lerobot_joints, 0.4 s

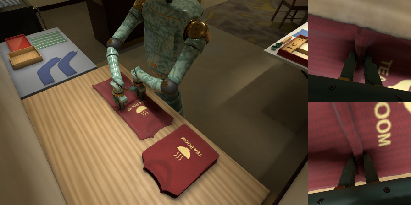R joints 62 2 -94 62 86 -84 -89, 444 7 17, 1 0 -100, 1 100 0, 17. L joints 54 13 -100 98 77 -94 120, 288 3 17, -1 -1 -100, 2 100 -1, 18. Torso joints 419. Base. Camera 810 785 949, -44 -52 -73, -77 64 0
{"right_j1.pos": 61.6, "right_j2.pos": 2.4, "right_j3.pos": -94.4, "right_j4.pos": 62.0, "right_j5.pos": 86.4, "right_j6.pos": -84.0, "right_j7.pos": -89.2, "right_grip.pos": 16, "left_j1.pos": 54.5, "left_j2.pos": 13.2, "left_j3.pos": -100.3, "left_j4.pos": 98.0, "left_j5.pos": 77.0, "left_j6.pos": -93.7, "left_j7.pos": 119.8, "left_grip.pos": 16, "t1.pos": 419.0, "forward.pos": 0.0, "left.pos": 0.0, "turn_left.pos": 0.0}

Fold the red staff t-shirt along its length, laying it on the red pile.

{"right_j1.pos": 61.2, "right_j2.pos": 2.4, "right_j3.pos": -94.2, "right_j4.pos": 61.4, "right_j5.pos": 86.6, "right_j6.pos": -83.5, "right_j7.pos": -90.2, "right_grip.pos": 11, "left_j1.pos": 54.3, "left_j2.pos": 13.2, "left_j3.pos": -100.3, "left_j4.pos": 97.7, "left_j5.pos": 76.8, "left_j6.pos": -93.4, "left_j7.pos": 119.4, "left_grip.pos": 14, "t1.pos": 418.6, "forward.pos": -0.1, "left.pos": 0.0, "turn_left.pos": 0.0}
